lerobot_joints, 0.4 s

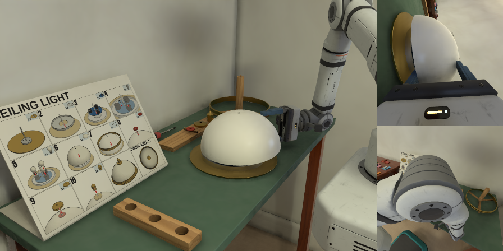R joints 51 65 103 67 95 -78, 476 -186 87, 46 89 1, 0 -1 100, 82. Torso joints 516. Base. Camera -10 744 497, 61 -70 -37, -76 -65 -1
{"j1.pos": 50.8, "j2.pos": 65.4, "j3.pos": 102.5, "j4.pos": 67.5, "j5.pos": 95.5, "j6.pos": -78.5, "grip.pos": 75, "t1.pos": 515.9, "forward.pos": 0.0, "left.pos": 0.0, "turn_left.pos": 0.0}

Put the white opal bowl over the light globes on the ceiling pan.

{"j1.pos": 49.8, "j2.pos": 64.9, "j3.pos": 103.2, "j4.pos": 68.1, "j5.pos": 94.6, "j6.pos": -78.6, "grip.pos": 73, "t1.pos": 516.0, "forward.pos": 0.0, "left.pos": 0.0, "turn_left.pos": 0.0}
